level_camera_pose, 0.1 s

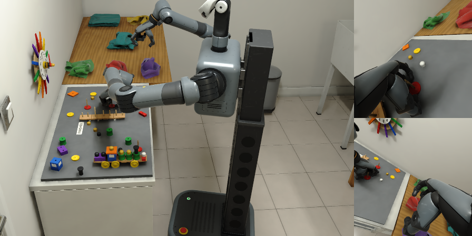R -156 818 1910, 1 100 0, -99 1 10, 35, tips 17 10 116, 27 79 112, 6 44 75, -13 40 67. L -305 1053 1674, 7 99 10, 95 -3 -33, 24, tips 17 -18 109, 26 -73 110, 6 -44 67, -13 -42 59. Base. Camera 1073, 1 55 83, 100 -3 0
R461705728501600500401501510035t500500500i500500500m500500500r500500500 L424763669507599510595497467024t500500500i500500500m500500500r500500500 B500500500

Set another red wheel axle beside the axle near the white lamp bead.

R453711720500600500400500509025t500509500i499492497m500500498r500500499 L424757668507599511595497468030t500503499i501495499m500500506r500502506
